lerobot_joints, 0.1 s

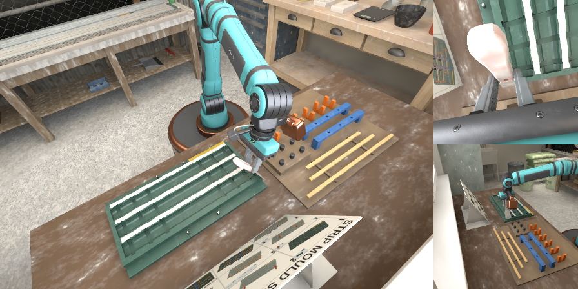R joints 37 13 88 -13 76 -103, 620 -485 135, -8 -22 -97, -93 36 0, 25. Base. Camera 822 -851 695, -45 50 -74, 80 59 -9
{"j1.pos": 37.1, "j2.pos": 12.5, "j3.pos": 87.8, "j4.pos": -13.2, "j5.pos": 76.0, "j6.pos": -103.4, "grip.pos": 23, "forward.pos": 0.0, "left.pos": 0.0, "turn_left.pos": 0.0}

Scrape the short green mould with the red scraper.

{"j1.pos": 40.1, "j2.pos": 12.9, "j3.pos": 84.8, "j4.pos": -13.2, "j5.pos": 77.7, "j6.pos": -106.9, "grip.pos": 0, "forward.pos": 0.1, "left.pos": -0.1, "turn_left.pos": 0.0}
